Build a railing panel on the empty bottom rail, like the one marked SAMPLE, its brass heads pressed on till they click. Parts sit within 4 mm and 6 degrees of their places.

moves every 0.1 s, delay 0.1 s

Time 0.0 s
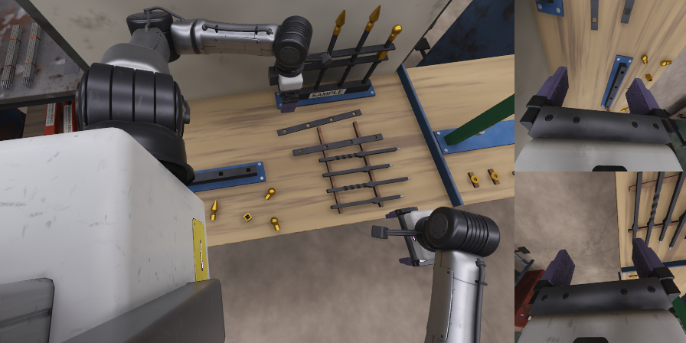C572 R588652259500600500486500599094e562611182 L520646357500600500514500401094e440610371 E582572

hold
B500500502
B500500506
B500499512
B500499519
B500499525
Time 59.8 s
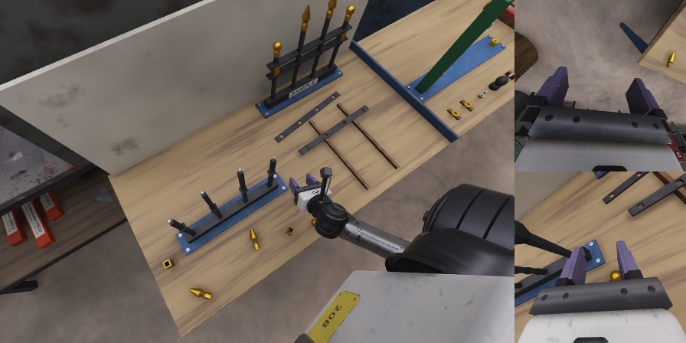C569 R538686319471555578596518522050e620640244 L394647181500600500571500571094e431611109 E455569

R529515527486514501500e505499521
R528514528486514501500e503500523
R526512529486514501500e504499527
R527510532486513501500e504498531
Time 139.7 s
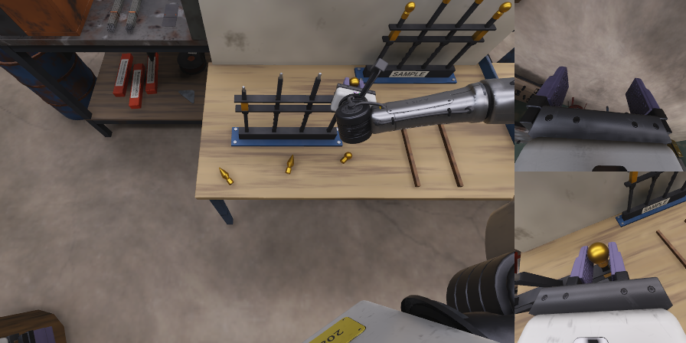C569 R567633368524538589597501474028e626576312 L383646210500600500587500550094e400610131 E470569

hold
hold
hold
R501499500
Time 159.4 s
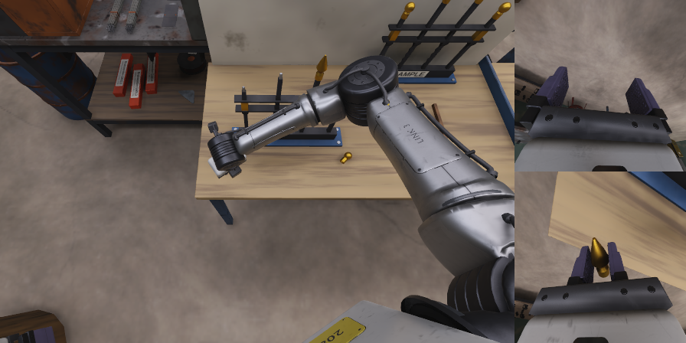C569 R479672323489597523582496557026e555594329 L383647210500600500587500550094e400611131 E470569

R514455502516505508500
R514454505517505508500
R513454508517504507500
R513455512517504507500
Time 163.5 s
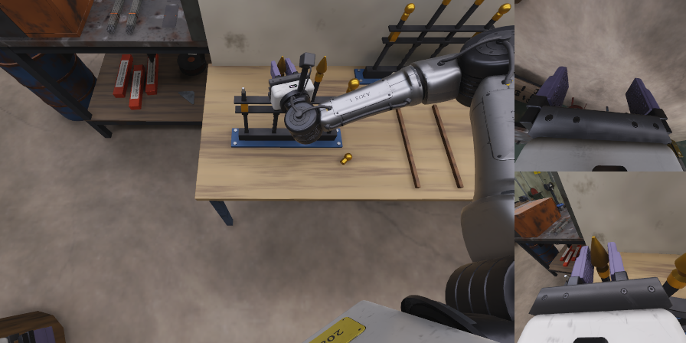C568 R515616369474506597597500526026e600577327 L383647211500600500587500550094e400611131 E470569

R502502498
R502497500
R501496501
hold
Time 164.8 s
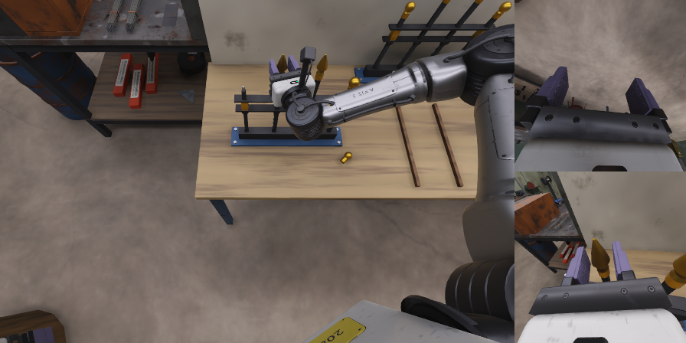C569 R515615370474510596597500526047e601576327 L383646210500600500587500550094e400610131 E470569

hold
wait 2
R500500499
R502498493
R504495485
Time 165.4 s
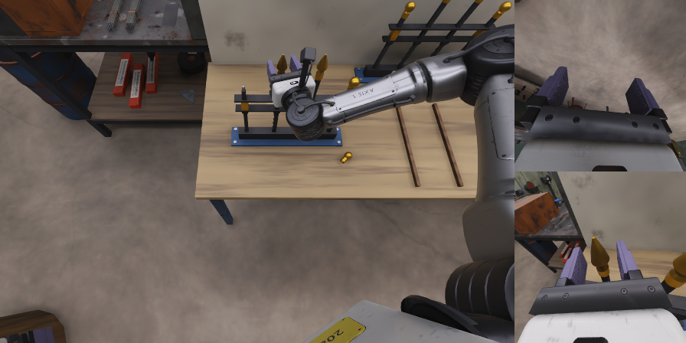C569 R516615369474510596597500526050e601576327 L383646210500600500587500550094e400610131 E470569

R510490473499500500500e510495496
R516489465497501501500e514494494
R526497469492504503500
R533510480487506505500
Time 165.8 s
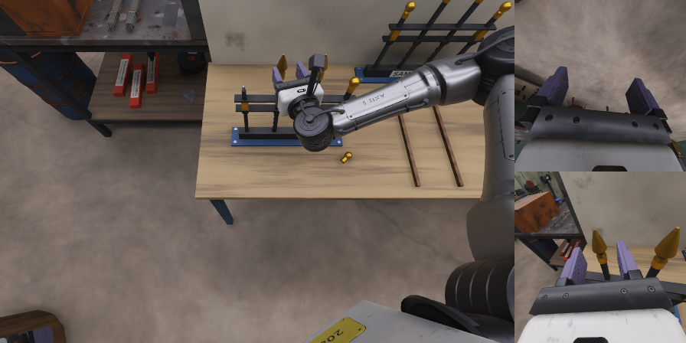C569 R521612357475513596597501525050e608574324 L383646210500600500587500550094e400610131 E470569

R537521489484508505500
R537528493484508504500
R537533495484509504500
R536536496483509504500
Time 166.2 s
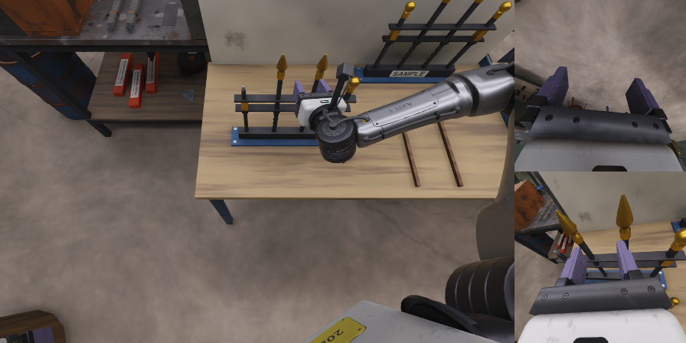C569 R536621353484532593598512513050e620575317 L383646210500600500587500550094e400610131 E470569

R534538497483509504500
R532538498484509503500
R530539497483510503500e513500490
R529538497483510503500e508498493
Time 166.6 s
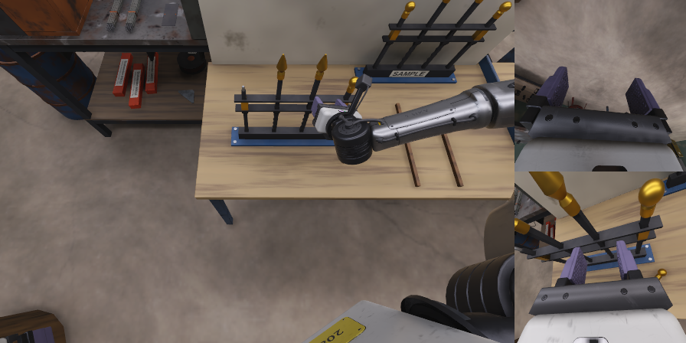C569 R550637352494553585598518496050e627576312 L383646210500600500587500550094e400610131 E470569

R528537498483510503500
R526536498484510504500
R525534497483510504500
R524532497483510504500
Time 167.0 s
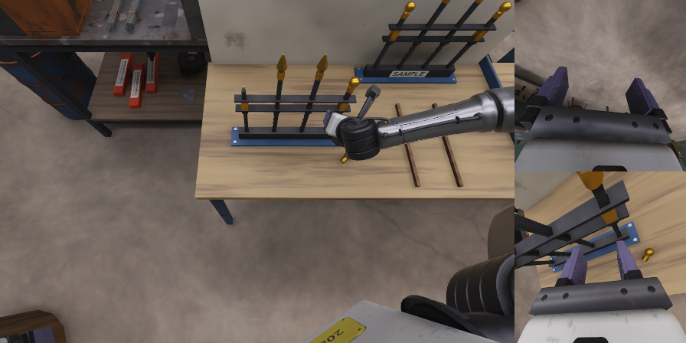C569 R561653351502572570595520477050e630577309 L383646210500600500587500550094e400610131 E470569

R522530497483510503500
R522528497484510503500
R520525496484511504500
R520524495483511504500
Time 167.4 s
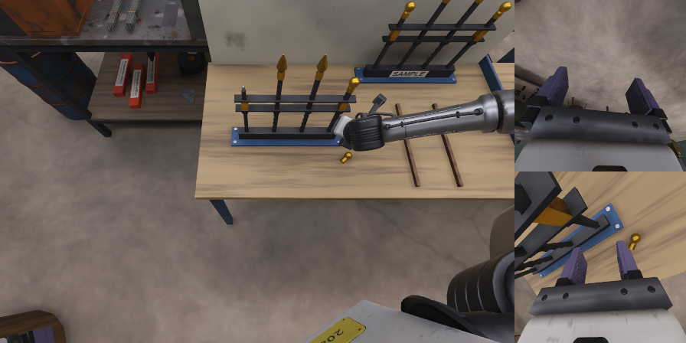C569 R569664350506585552590518461050e631577308 L383646210500600500587500550094e400610131 E470569

R518522495483510504500
R517520496484510505500
R515518496484510505500
R514516496484510505500
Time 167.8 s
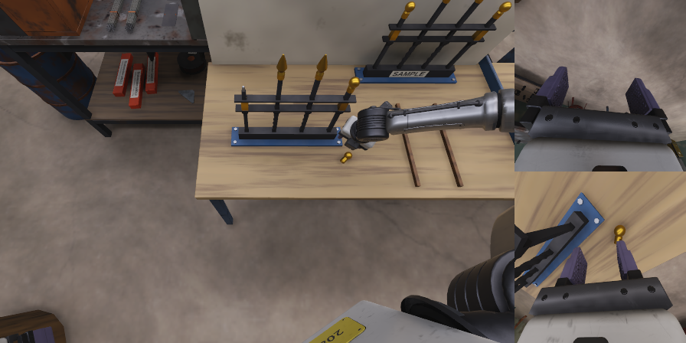C569 R578674347506596527581511442050e632577307 L383646210500600500587500550094e400610131 E470569

R511515495484509505500
R510514496485509505500
R508514497489507503500
R507513498493504502500
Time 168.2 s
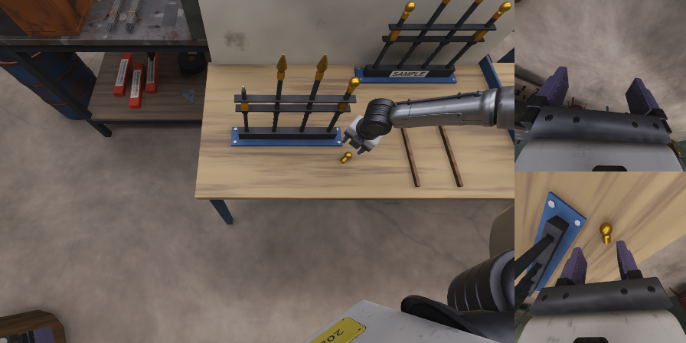C569 R583680346501600505572502430050e630579309 L383646210500600500587500550094e400610131 E470569

R503509498
hold
hold
hold
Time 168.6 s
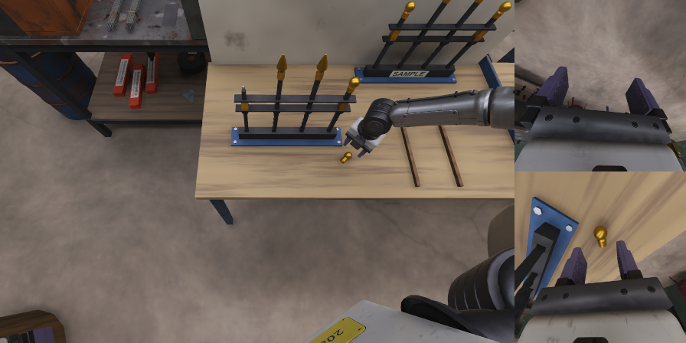C569 R584683345500600501570500429050e629580309 L383646210500600500587500550094e400610131 E470569

R501506500499501500500
R501515500e491504507
R500526500500502500500
R499532500
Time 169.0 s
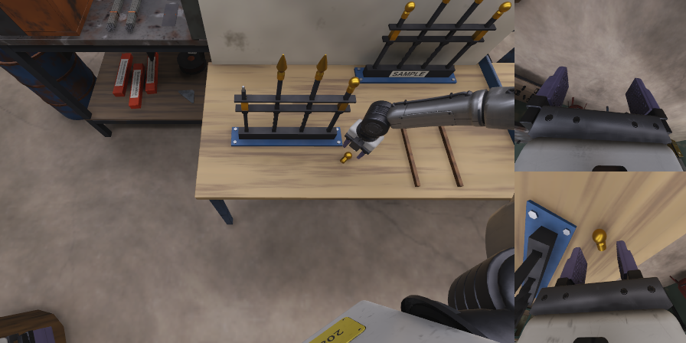C569 R584688345500600500570500428050e628581310 L383646210500600500587500550094e400611131 E470569

R501532499
R501525499500500500460
R500518500500500500460
R500514500500500500460
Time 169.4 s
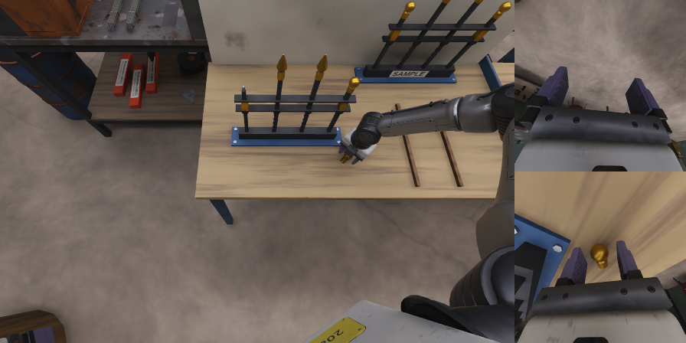C569 R584700345500600500569500427050e621588314 L383647210500600500587500550094e400610131 E470569

R500508500
R500503500500500500460
R500500501500500500465
hold
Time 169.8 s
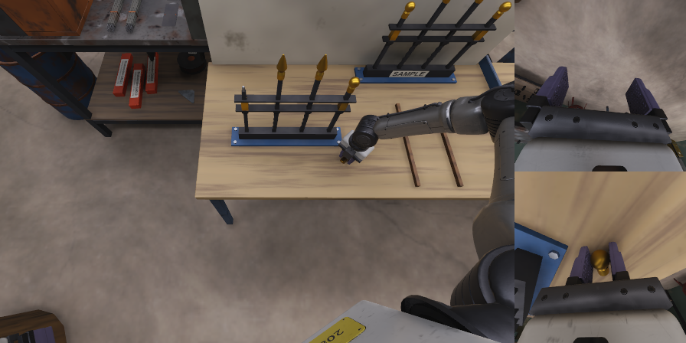C569 R584703345500600500569500427028e620589314 L383647210500600500587500550094e400610131 E470569

hold
R500499500
R500494500
R500488500
R500480500
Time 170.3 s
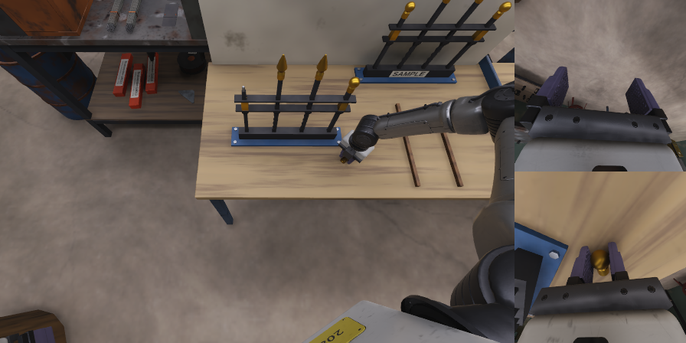C569 R584701345500600500569500427027e621588314 L383646210500600500587500550094e400610131 E470569

R500475500
R500478501
R500485501
R500492500
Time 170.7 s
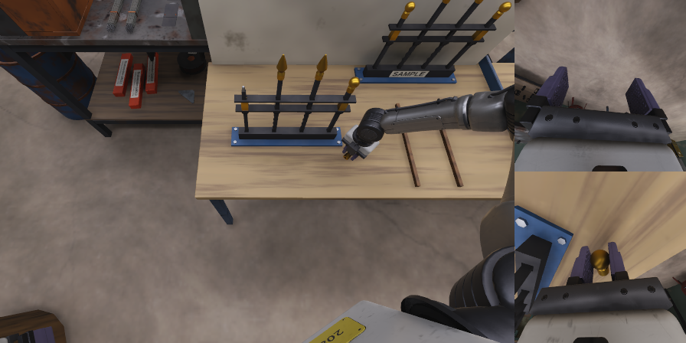C569 R584692345500600500569500427027e625584312 L383647210500600500587500550094e400611131 E470569

hold
hold
hold
R495495500502499500500
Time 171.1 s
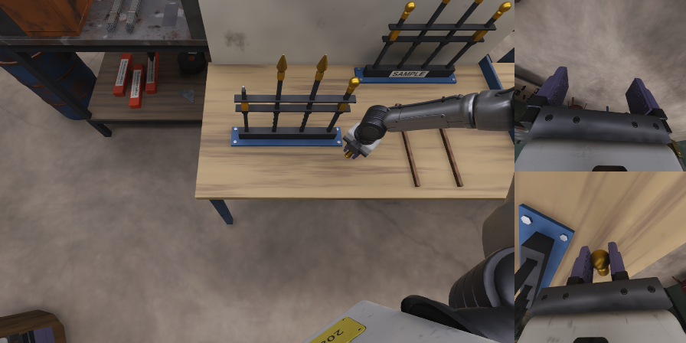C569 R584691345500600500569500427027e626583311 L383647210500600500587500550094e400611131 E470569

R491489499505497499500
R485486499510494498500
R480486498514492497500
R475485497515490496500e497497503
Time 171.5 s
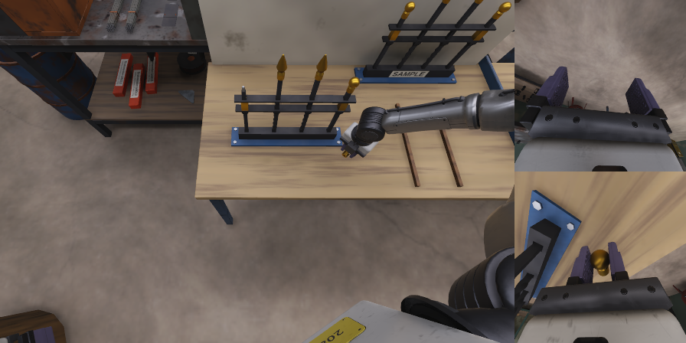C569 R579686345502599513574507433027e627582311 L383647210500600500587500550094e400611131 E470569

R472484497516489496500
R468482498516489495500
R465480497516489495500
R460478497516489495500
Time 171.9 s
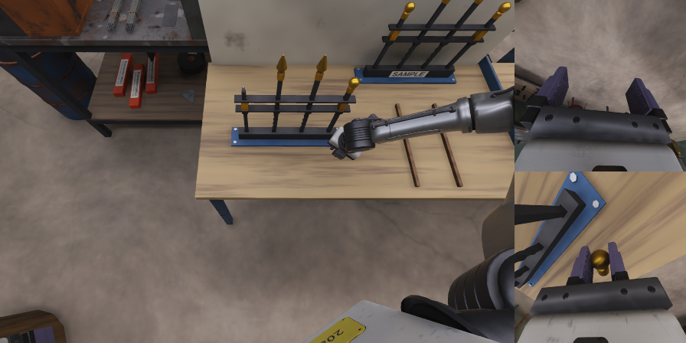C569 R568680344505594533583514446027e625582312 L383647210500600500587500550094e400611131 E470569

R457476496515489495500
R454473497515489494500
R452470499515489494500e467503520
R452469500515489495500e464501520
